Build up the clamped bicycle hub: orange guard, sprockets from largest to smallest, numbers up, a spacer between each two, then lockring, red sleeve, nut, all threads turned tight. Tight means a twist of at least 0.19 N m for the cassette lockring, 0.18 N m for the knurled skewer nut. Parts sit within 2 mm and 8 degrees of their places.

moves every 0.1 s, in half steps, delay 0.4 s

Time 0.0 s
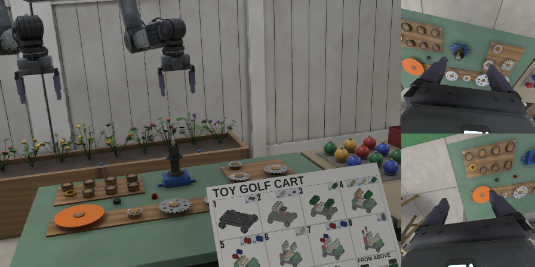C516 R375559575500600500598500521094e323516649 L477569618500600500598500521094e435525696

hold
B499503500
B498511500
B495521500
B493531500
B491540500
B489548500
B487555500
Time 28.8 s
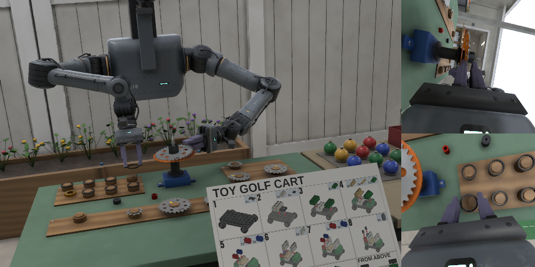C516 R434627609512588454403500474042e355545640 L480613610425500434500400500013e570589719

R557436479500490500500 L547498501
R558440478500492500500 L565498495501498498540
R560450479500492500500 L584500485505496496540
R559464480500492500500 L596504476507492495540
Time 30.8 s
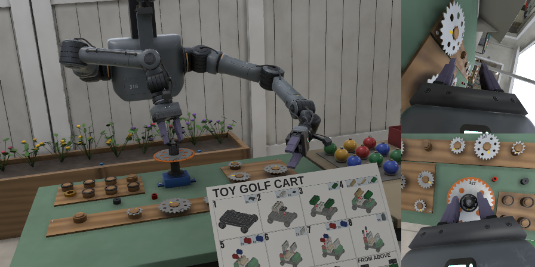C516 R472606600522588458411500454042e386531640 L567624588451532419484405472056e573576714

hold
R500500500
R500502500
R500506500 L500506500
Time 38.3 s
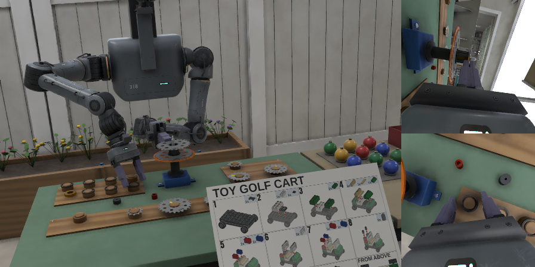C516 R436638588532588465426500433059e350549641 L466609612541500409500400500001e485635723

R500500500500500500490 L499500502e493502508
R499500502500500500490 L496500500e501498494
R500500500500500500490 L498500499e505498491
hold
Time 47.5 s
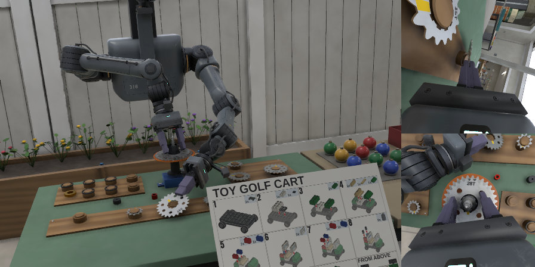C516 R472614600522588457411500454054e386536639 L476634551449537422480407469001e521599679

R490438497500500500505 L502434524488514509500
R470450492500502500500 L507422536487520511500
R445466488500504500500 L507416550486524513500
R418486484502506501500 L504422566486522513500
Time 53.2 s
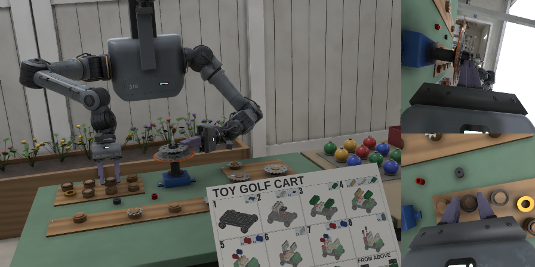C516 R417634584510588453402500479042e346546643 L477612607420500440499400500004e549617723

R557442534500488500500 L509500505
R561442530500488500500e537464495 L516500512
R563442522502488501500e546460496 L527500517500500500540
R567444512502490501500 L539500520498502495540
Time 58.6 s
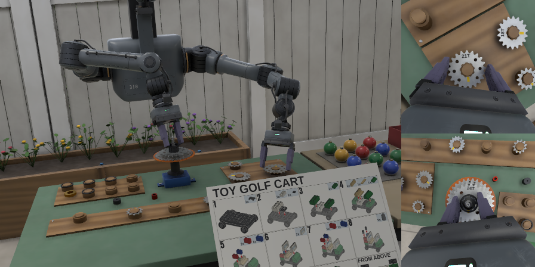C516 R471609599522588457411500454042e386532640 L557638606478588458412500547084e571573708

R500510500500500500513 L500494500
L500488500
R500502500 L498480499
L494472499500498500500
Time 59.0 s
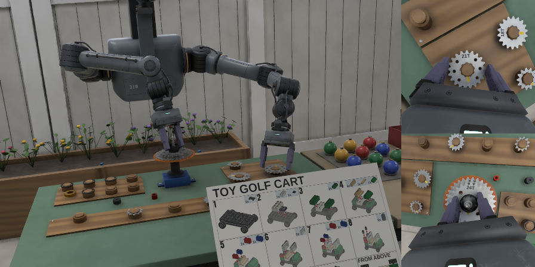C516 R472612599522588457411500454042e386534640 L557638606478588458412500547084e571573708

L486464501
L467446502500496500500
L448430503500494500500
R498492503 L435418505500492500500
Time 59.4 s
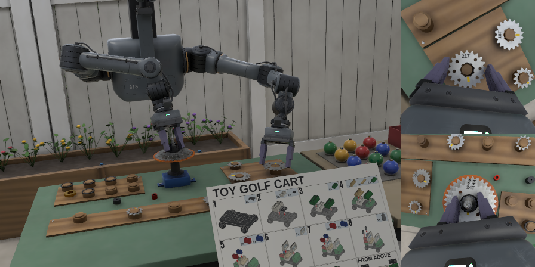C516 R472613599522588457411500454043e386535639 L557636606478588458412500547084e571572708

R495484509 L426414505500492500500e501454489
R491470516 L419420501500490500500e498436483
R487460523 L413430499500488500500e491432475
R477458524 L401448493502484501500e479438463
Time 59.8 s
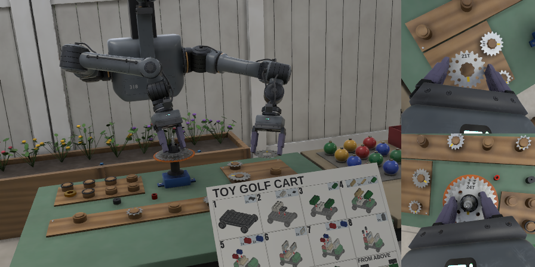C516 R472613600522588457411500454055e386535639 L548622606480588457410500543084e572569708

R464470523500502500504 L392464488502482501500e465442448
R446494515500506500500 L390472484500482500500e456446443
R427520507502510501500 L388474483499480502500e445440439
R413540499502512501500 L388474483499480502500e435430440
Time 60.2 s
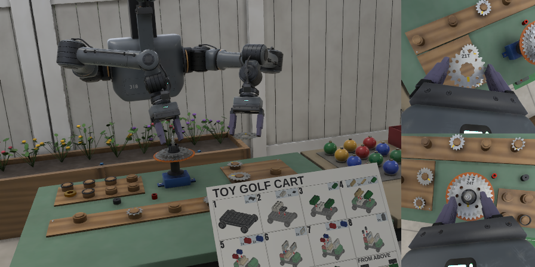C516 R469606604522588457411500454055e383531640 L530605606484588455406501535084e571557704

R406552496500514500500 L388474483500480500500e422438438
R402558495500514500500 L390480487500482500500e414448440
R402556495500512500500 L398488489500484500500e415448452
R402556495500512500500 L411498491500490500500e422456463
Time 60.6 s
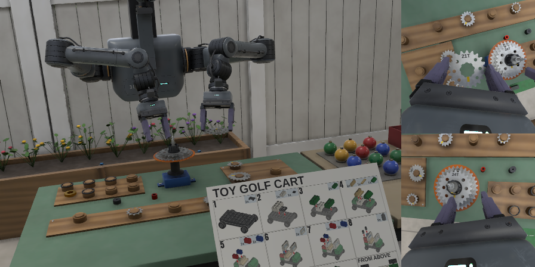C516 R456606606520588456409500459059e373529640 L505599603490588453402500520084e561544692

R404556495500514500500 L423506494500494500500e434480467
R412552497500512500500 L445514496500496500500e455502475
R424546496500510500500 L467524498e473510483
R446532497502508501500 L485530498e489512491
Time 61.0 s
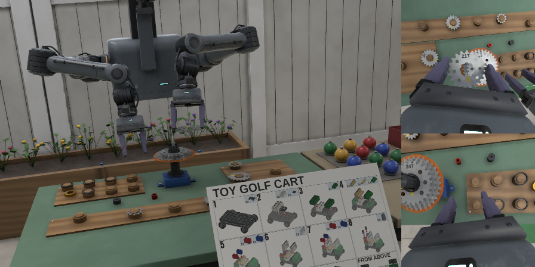C516 R434619605515588454405500469059e356536642 L481595600496588452400500508084e543531680

R469518499 L497534501
R487508499500502500500 L503532499
L500528500
L500520500
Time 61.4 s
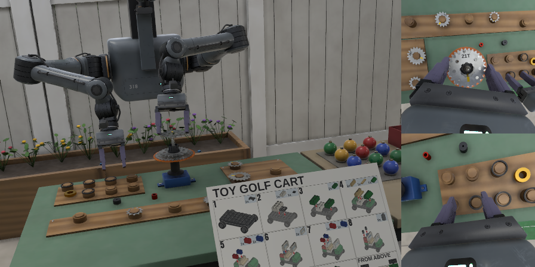C516 R415630605511588453403500477059e340543646 L470599599498588452400500505084e532529674

L500512500500498500500
hold
hold
L502500501
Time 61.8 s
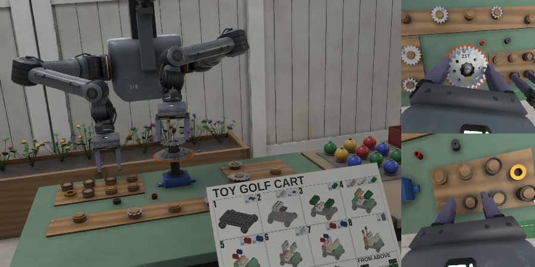C516 R413631604510588453402500479059e337544648 L470606599498588452400500505084e532533673

hold
R498502499 L500500500
R498504499 L498504499
R500508500 L497506498500502500500
R499514502 L500504500
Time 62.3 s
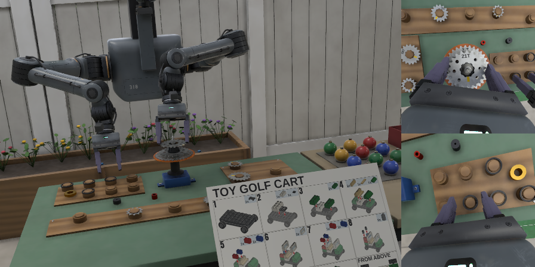C516 R413631604510588453402500479059e337544648 L471607599498588452400500505084e532534673

R499520502 L502502501
R500522500 L499502502
R500522500 L496502500
R498516499 L497502498
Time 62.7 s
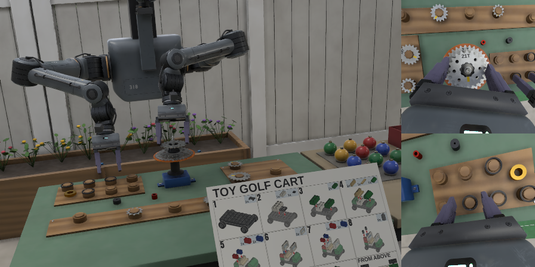C516 R412632604510588453402500479059e337545648 L470608599498588452400500505084e532534672

R497510501500500500460 L499500497
R500504500500500500460 L503498499
R500502500500500500460 L503500502
L501500503
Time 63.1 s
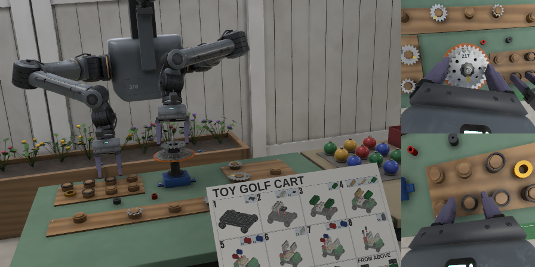C516 R412637604510588453402500479059e337547647 L470608599498588452400500505084e532534672

R500500500500500500460 L497500501
R502500501500500500460
R500500500500500500490 L500500500
R500500500500500500490 L501502498
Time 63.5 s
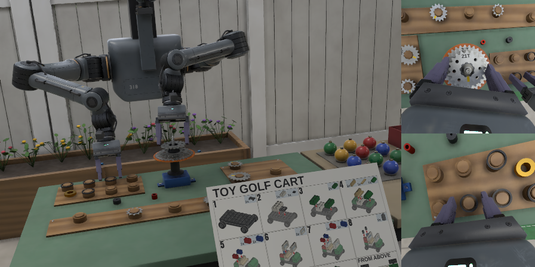C516 R412638604510588453402500479053e337548647 L470608599497588452400500506084e532534672

R500500500500500500490 L501504498
L500502500
hold
hold
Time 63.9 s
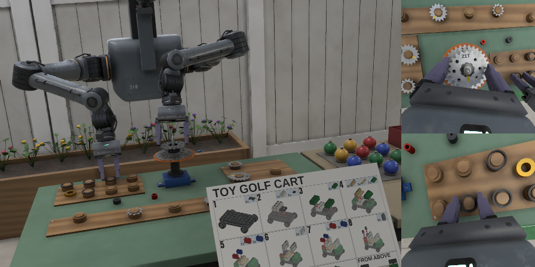C516 R412638605510588453402500479042e337548647 L470608599498588452400500505084e532534672

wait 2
L500504500
L500508500
L500514500
L500516500
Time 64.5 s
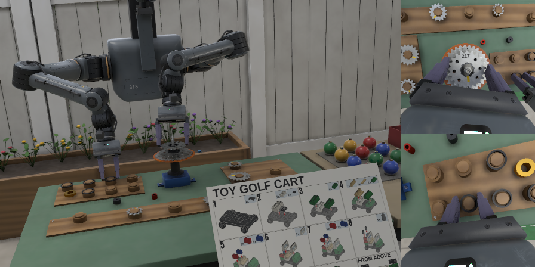C516 R412638605510588453402500479042e337548647 L470609599498588452400500505084e532535672

L500514500
L500510500500500500510
hold
hold
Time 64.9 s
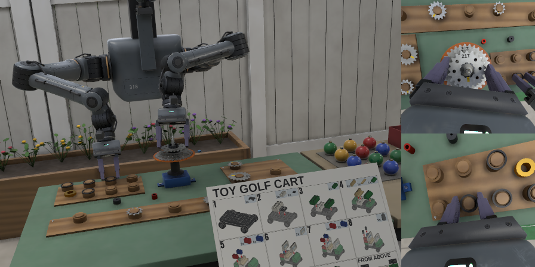C516 R412638605510588453402500479042e337548647 L470611599498588452400500505084e532536672

hold
hold
R500498500
R500494500
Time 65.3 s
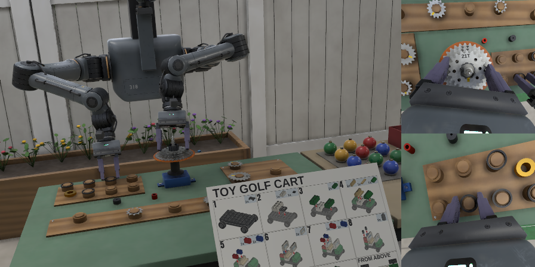C516 R412638605510588453402500479042e337548647 L470613599498588452400500505091e532537672

R500488500
R500484500e502482501
R503480499e502482501 L500492500
R507476499500498500500 L500482500
R523464504500494500500 L500464500
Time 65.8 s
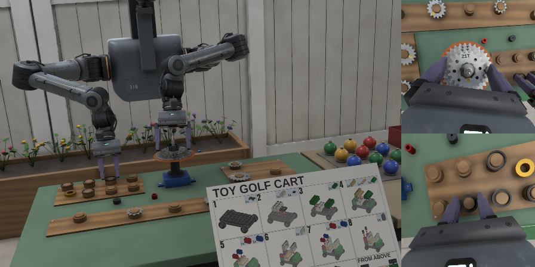C516 R412637605510588453402500479042e337548647 L470613599498588452400500505094e532537672

R538452505500492500500 L502448501
R557440505500488500500 L505438498
R569432504499486502500 L513438498500498500500
R575430501499486502500 L531448497500494500500
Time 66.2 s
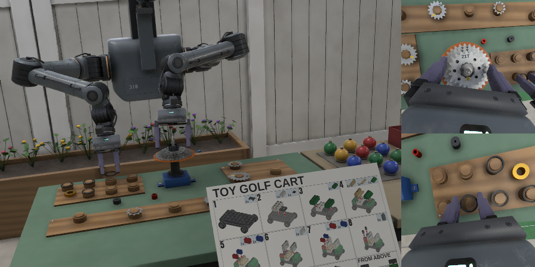C516 R413632605511588453403500478042e337545647 L470610599498588452400500505094e532536672

R579432498500486500500e557460488 L557466497500490500500
R583436491501488498500e565458491 L582488498500486500500
R581440486500490500500 L600508497500484500500
R583442482500492500500 L602532493500480500500
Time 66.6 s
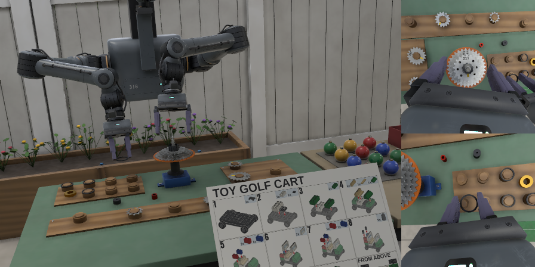C516 R427618606515588454405499468042e345538645 L472597599498588452400500504094e532530674

R583446482500492500500 L594552491500476500500e538520519
R581456486500492500500 L584568490500474500500e526528510
R578472488498494499500 L578580488500474500500
R572490490498496499500 L575588489500474500500
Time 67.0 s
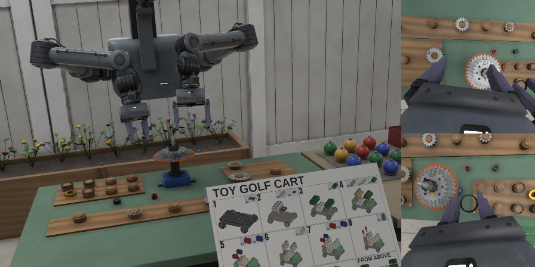C516 R442606604518588456408500461042e359529643 L488595598502588452400500495094e541529679

R563504494500496500500 L573586488500474500500
R545516498 L570580489500474500500
R527522497 L560570490498478499500
R511526497 L540550495498486499500
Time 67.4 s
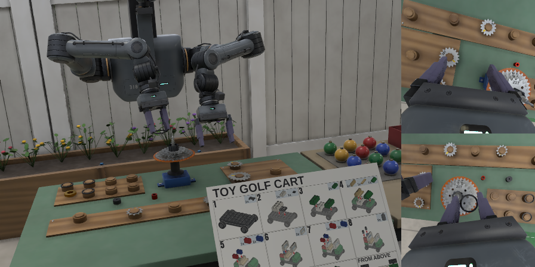C516 R461596601521588457410500456042e375525642 L508609596511588454403500476094e548536682

R502530501 L524530498500492500500
R499528502 L510514499500496500500
R498524499 L503502499
R498518499
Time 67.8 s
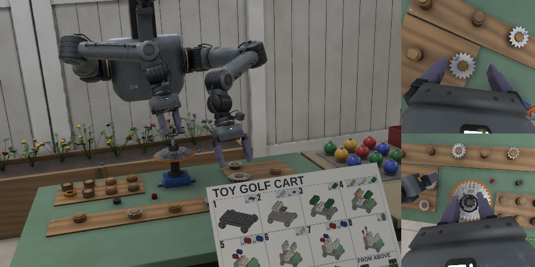C516 R472600599521588457411500455042e385527642 L524629593521588457410500457094e550546681

R500512500
L500500500
hold
hold
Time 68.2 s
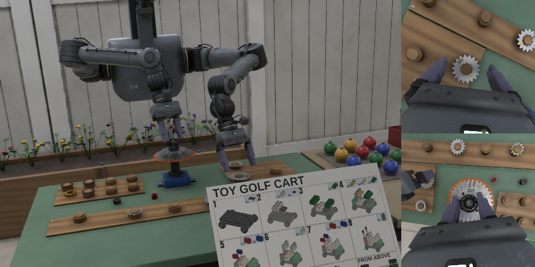C516 R471606600521588457411500454042e386530641 L526631593522588457411500454094e550548681

hold
R500506500 L500504500
R501510498 L500508500
R500508500 L499514502
L499520502
L498524499
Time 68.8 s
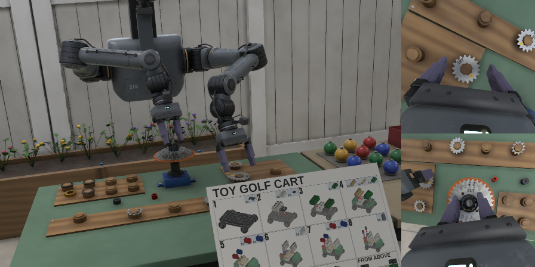C516 R472607600522588457411500454042e386531640 L526631593522588457411500455094e550548681

R497500498 L498524499
R499500497 L500516500
R502500497 L500510500500500500460
R503502499 L500506500500500500460
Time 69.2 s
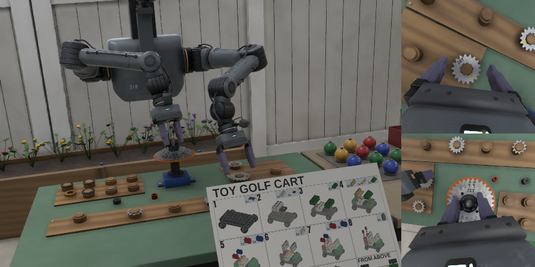C516 R472608599522588457411500454042e386532640 L526634593522588457411500454094e550550681

R501502503 L500502500500500500460
R499502502 L501498498500500500460
R496500500 L500498500500500500460
R498500499 L500500500500500500490
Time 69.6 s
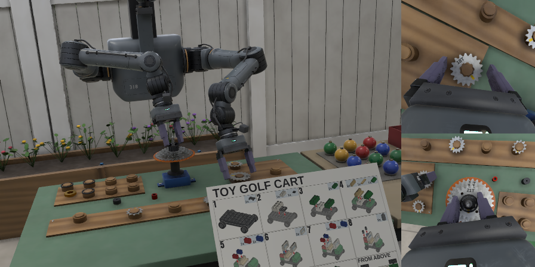C516 R471608599522588457411500454042e386532640 L526638593522588457411500454094e550552681

L500500500500500500490
R501502498 L500500500500500500490
R501504498
R500502500
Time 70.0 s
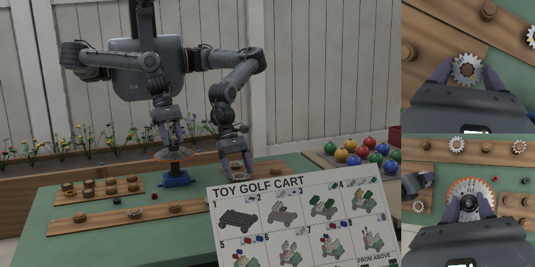C516 R471608599522588457411500454042e385532640 L526638593522588457411500455073e550552680

hold
hold
hold
hold
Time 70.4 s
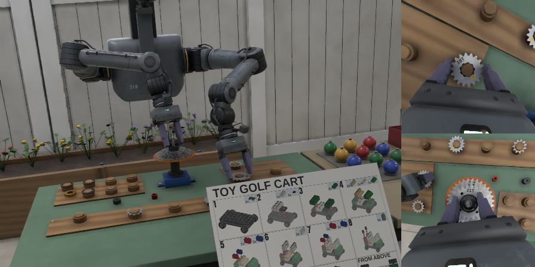C516 R471609599521588457411500455042e386532640 L526638593522588457411500455073e550552680

hold
R500506500
R500512500
R500514500 L500498500
R500512500500500500513 L500494500
R500508500 L500490500
L500486500
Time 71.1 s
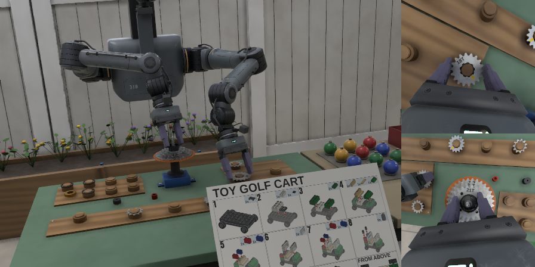C516 R471610599521588457411500455042e386533640 L526638593522588457411500454073e550552680

L497482501
L493476501500502500500e499478502
L483466502500510500500e503476504
R500498500 L469454501500518500500e505474507
